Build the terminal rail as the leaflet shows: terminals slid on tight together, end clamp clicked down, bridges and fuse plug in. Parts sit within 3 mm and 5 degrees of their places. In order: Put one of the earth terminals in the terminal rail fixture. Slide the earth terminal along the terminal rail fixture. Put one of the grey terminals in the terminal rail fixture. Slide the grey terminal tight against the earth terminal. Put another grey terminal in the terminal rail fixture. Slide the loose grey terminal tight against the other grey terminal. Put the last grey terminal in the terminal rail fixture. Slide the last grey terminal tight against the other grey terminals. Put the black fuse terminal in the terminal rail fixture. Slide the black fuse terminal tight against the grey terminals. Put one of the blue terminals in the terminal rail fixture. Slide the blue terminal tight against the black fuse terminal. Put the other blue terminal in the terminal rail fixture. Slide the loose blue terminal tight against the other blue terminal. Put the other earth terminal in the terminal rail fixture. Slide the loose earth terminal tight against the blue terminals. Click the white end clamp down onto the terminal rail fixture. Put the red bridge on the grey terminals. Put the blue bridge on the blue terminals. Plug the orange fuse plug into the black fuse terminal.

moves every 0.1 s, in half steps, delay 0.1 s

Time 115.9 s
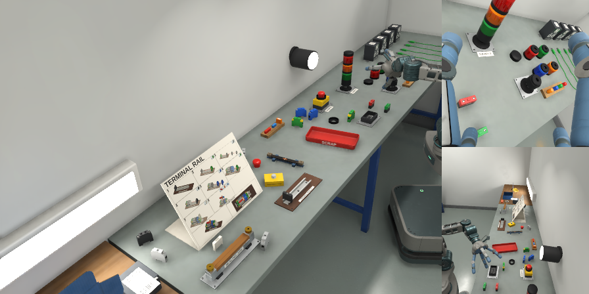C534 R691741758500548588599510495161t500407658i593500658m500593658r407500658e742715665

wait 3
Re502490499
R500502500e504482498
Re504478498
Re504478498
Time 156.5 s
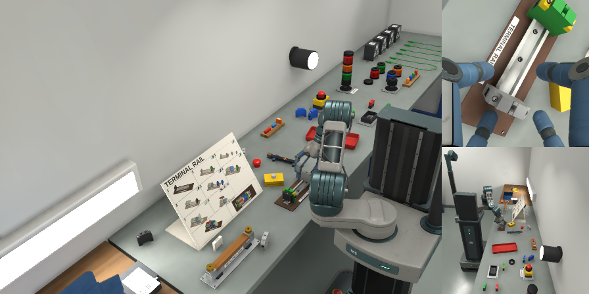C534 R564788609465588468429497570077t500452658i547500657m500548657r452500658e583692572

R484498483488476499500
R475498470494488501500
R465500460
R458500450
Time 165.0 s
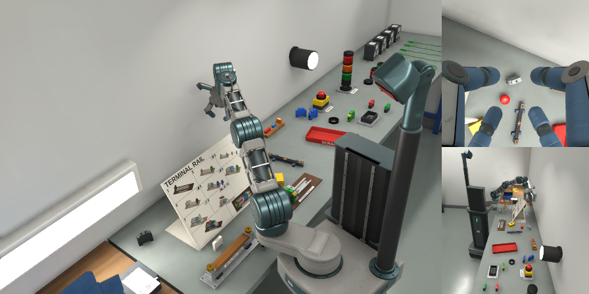C534 R472719637488589545589490545059t500461658i539500658m500538657r462500658e499690545

R505500504 B520500509
hold
R505500504 B495500503
B482500507
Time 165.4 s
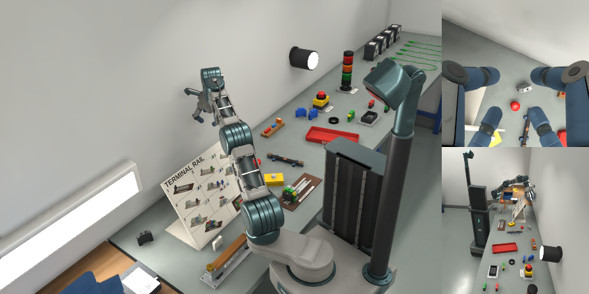C534 R467719633487589544588490546059t500461658i539500658m500538657r462500658e495690541

B470500512
B460499516
B451499519
B444499521
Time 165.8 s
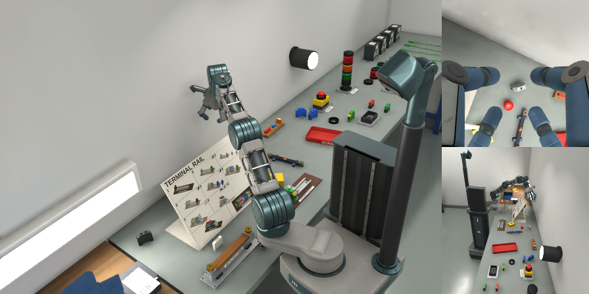C534 R474719641485589544586490551059t500461658i539500658m500538657r462500658e505690550

R501500502 B440499521
R500500500 B438499522
B438499522
B441499522
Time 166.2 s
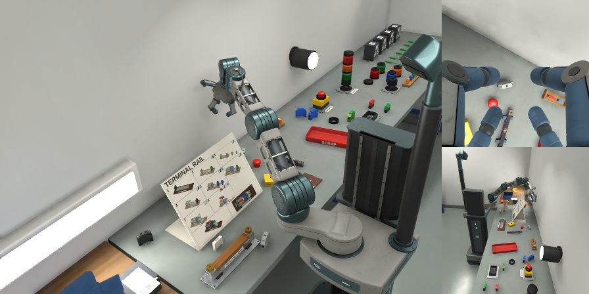C534 R482719653482589543582490556059t500461658i539500658m500538657r462500658e520690565

B447499519
R500500500 B455499516
B465499512
B476499508
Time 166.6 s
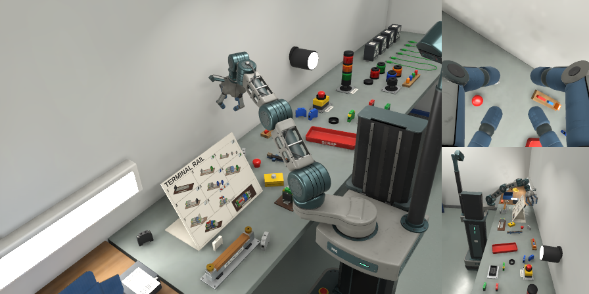C534 R489719663480589541579490560059t500461658i539500658m500538657r462500658e532690576

B488500503
hold
hold
hold
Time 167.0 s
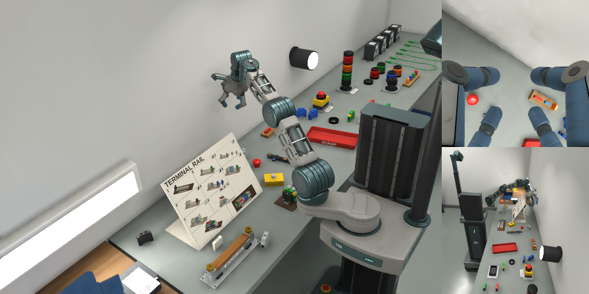C534 R490719664480589541579490561059t500461658i539500658m500538657r462500658e533690578

hold
R504530498495500496500
R509564495491500491500
R512590493488502486500
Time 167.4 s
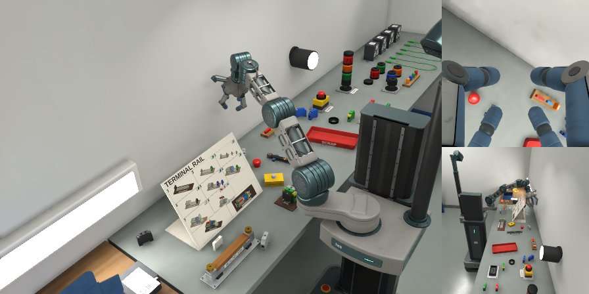C534 R491726664482591538579489561059t500461658i539500658m500538657r462500658e533691578

R518602491487502484500
R517608489485502485500
R518608491485502485500
R516608496484502483500
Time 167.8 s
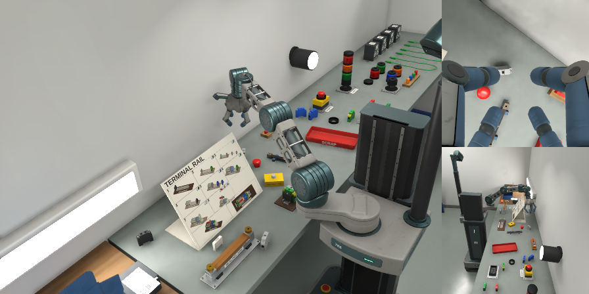C534 R495748662493596529578487561059t500461658i539500658m500538657r462500658e530696579

R513608500487502484500
R507594505490500490500
R504572507494500494500
R503540505498500496500
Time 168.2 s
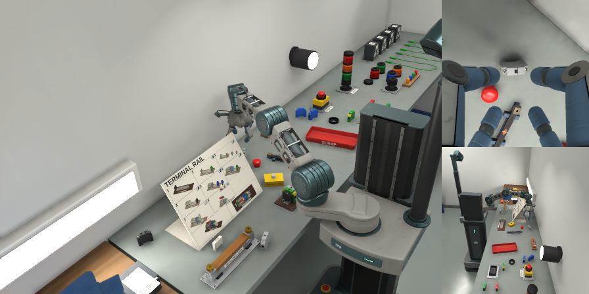C534 R497768662501598521577485562059t500461658i539500658m500538657r462500658e527703584

R501514502
hold
hold
R504528507500502500500t500504500i496500500m500496500r504500500
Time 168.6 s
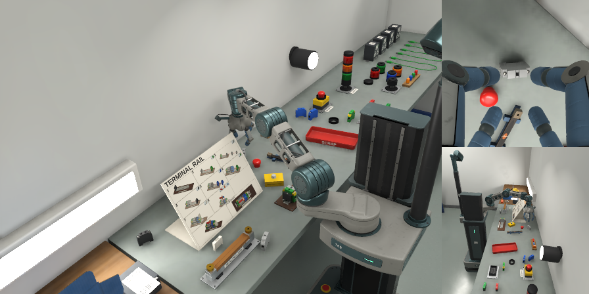C534 R497770662502598521577485562059t500461658i539500658m500538657r462500658e527704585

R508556511498502501500t500506499i491500498m500492498r509500498
R508570514t500504500i496500500m500497500r503500500
R503568514t500507498i489500497m500489497r512500497
R501562511t500500501i502500501m500501501r498500501
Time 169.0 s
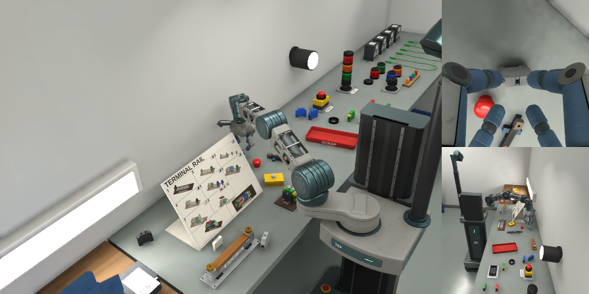C534 R498783665502598520578486561047t500467657i532500657m500532656r468500657e527710588

R501554511m500502501
R501544511t500497501
R500536509
R500522504i501500500r499500500
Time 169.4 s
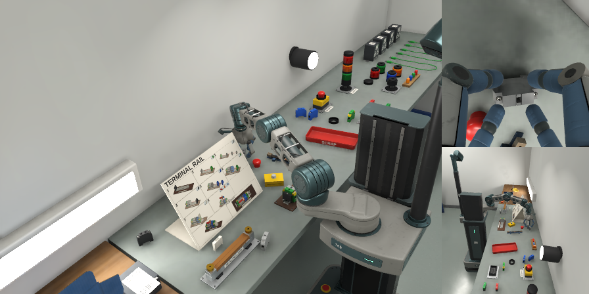C534 R498794667502598520578486561049t500466658i534500658m500534657r466500658e527715591

hold
R502500499
hold
Rt500506500i494500500m500494500r506500500
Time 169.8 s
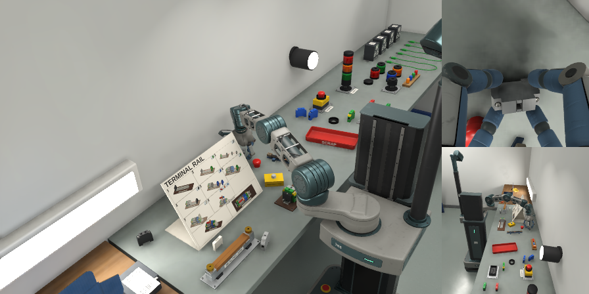C534 R498795667502598520578486561050t500466658i535500657m500534657r466500658e527715591

Rt500512500i488500500m500488500r512500500
Rt500512500i488500500m500488500r512500500
Rt500503498i495500498m500495498r506500498
Rt500510495i484500493m500485493r516500493
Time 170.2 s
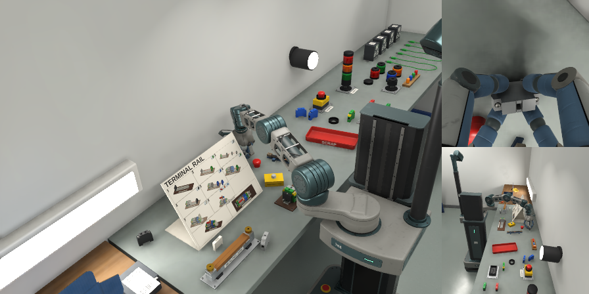C534 R498795667502598520578486561028t500477657i524500657m500524657r476500658e527715591

Rt500517491i474500486m500475486r526500486
Rt500521490i469500483m500470483r530500483
hold
hold
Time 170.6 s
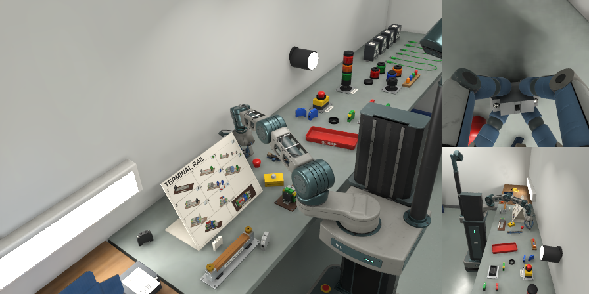C534 R498795667502598520578486561022t500480655i520500656m500520655r480500656e527715591

R508474489i472500483
R516448480
R523426479500498500500
R530418488502494499500
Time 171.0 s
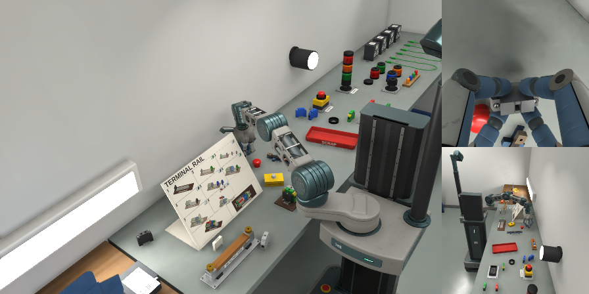C534 R501785664501598521577486562022t500480655i520500656m500520655r480500656e529708586

R541418505508486502500e530454471
R551424518515478508500
R569436522521474509500
R586450517525472509500
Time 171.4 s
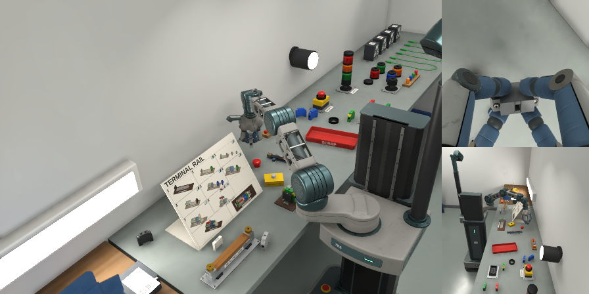C534 R514768668492594532567481572022t500480655i520500656m500520655r480500656e538698579

R600466501523468506500
R609478483521468500500
R612492468518468495500
R608504456511468492500
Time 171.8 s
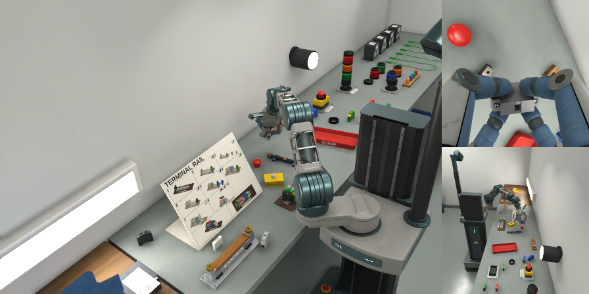C534 R537765664484589543548469582022t500480655i520500656m500520655r480500656e552689568

R602512445505468488500
R598518441500470487500
R591524433494470485500
R587528429487468484500
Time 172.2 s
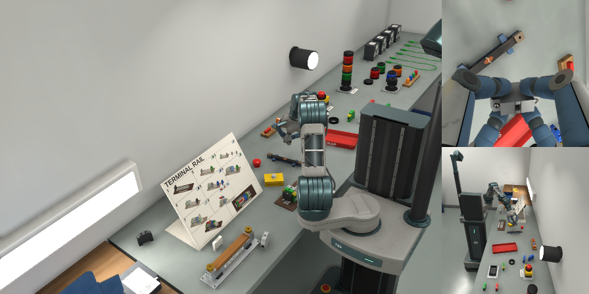C534 R555768652483590540528465590022t500480655i520500656m500520655r480500656e562684559

R580534428480468484500
R575538424474468485500
R567546421471470488500e524508503
R555552421472472490500e520512503
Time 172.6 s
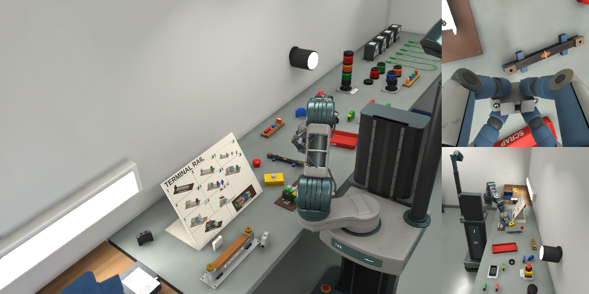C534 R572778633485597519500481598022t500480655i520500656m500520655r480500656e568684558

R533558426481480494500e513508495
R512560437492490498500e506500490
R496552454496496497500e498498492
R489538472
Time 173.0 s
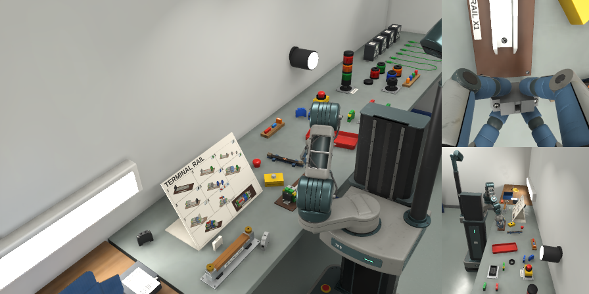C534 R574788622486598512492487599022t500480655i520500656m500520655r480500656e570685556

R491522487
R495508496500500500500
hold
hold
R495498496
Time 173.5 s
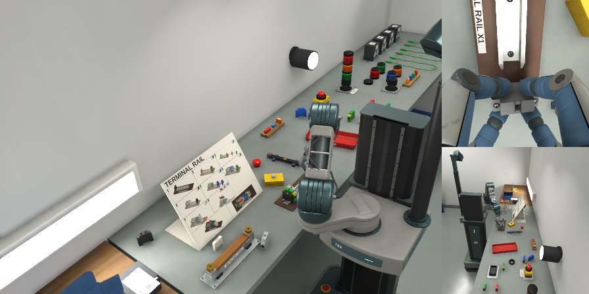C534 R573791620486598512492487599022t500480655i520500656m500520655r480500656e569685556

R491498491501500502500
R487500489
R489500488
R489498488e493488495
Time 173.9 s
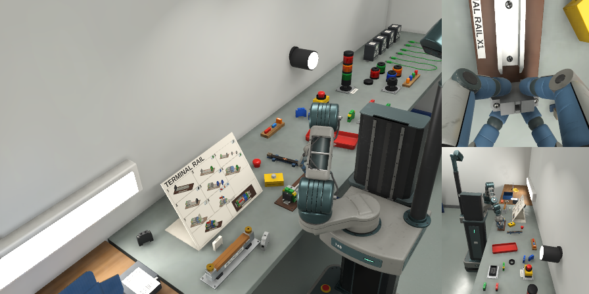C534 R571791618485598512492486599022t500480655i520500656m500520655r480500656e569684554

R488498486e492486493
R487500484e493490490
R485500481
R485500481
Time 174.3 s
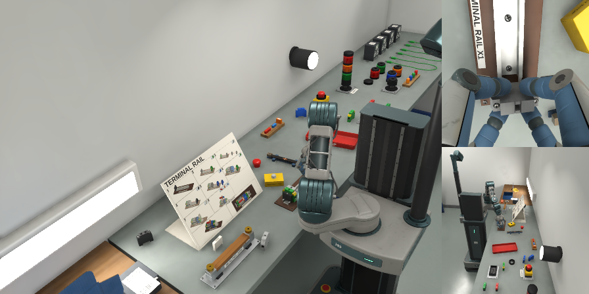C534 R569791615485598512492486599021t500480655i520500656m500520655r480500656e567682552

R486500482
R490500490
R495500496
hold
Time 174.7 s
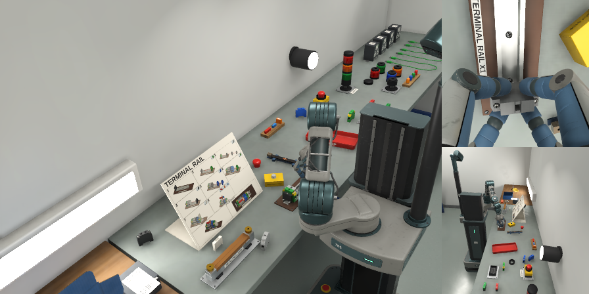C534 R566791612485598512492486599021t500480655i520500656m500520655r480500656e566681550

hold
R499500498t500509497i485501493m500485493r515501493
Rt500501500i499500500m500501500r499500500
R496500497t500498500i502500500m500502500r498500500
Rt500496500i504500500m500504500r496500500
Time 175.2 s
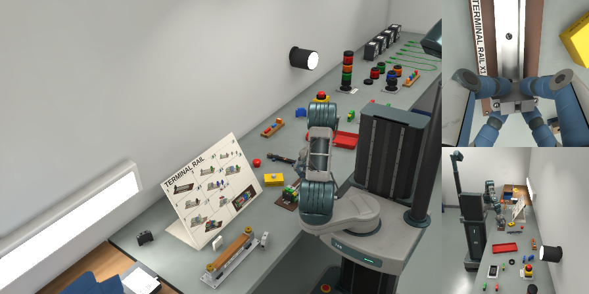C534 R566791612485598512492486599025t500479656i522500656m500523656r477500656e566681550

R496502497t500488500i512500500m500510500r489500500
R498500496499496503500t500473501i527500500m500526500r474500500
R498496496493478508500t500477501m500524501
R499494498485458515500t500486501i515500501m500516501r485500501
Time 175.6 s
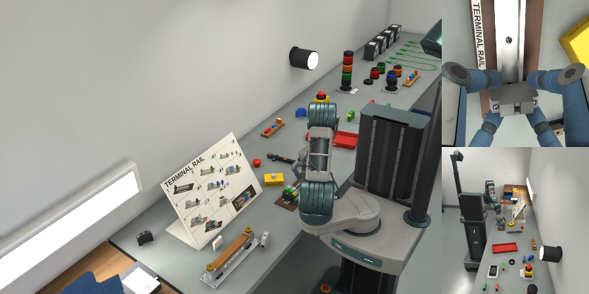C534 R565791611482598509485488598068t500456657i543500657m500542657r457500657e567681551

R499494498480448518500m500505501
R499494498479446520500
R497492499479446520500
R497494499479446520500
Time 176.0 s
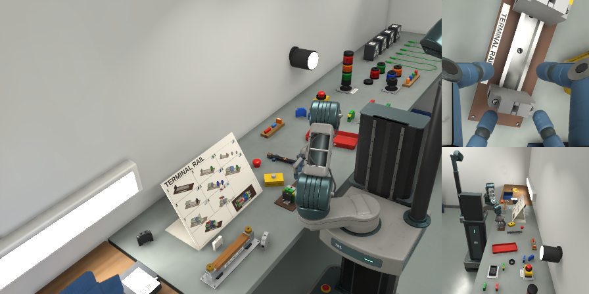C534 R564789610469593482445498584077t500452657i548500658m500547658r452500658e571687563

R496494497479446520500
R495494496480450518500
R489498488488468511500
R478500476496488505500
